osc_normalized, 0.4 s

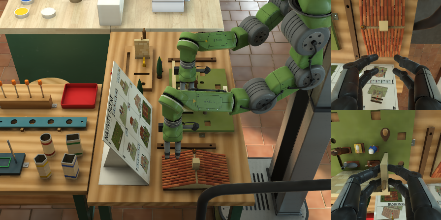R 416 -22 142, 0 1 -100, 1 100 1, 6, tips 18 -12 145, 18 9 144, -18 10 144, -18 -12 146. L 479 297 156, -1 1 -100, 1 100 1, 34, tips 18 25 146, 18 -25 146, -18 -25 146, -18 25 146. Base. Camera 516 1298 1383, -1 -70 -71, -100 1 1

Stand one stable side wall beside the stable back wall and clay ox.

[0.006, 0.014, -0.005, -0.077, -0.008, -0.012, 1.00, 0.000, 0.000, 0.000, 0.000, 0.000, 0.000, 0.000, 0.000, 0.000, 0.000, 0.000, 0.000, 0.000, 0.000, 0.000, 0.000, 0.000, 0.000, 0.47, 0.000, 0.000, 0.000, 0.000, 0.000, 0.000, 0.000, 0.000, 0.000, 0.000, 0.000, 0.000, 0.000, 0.000, 0.000]
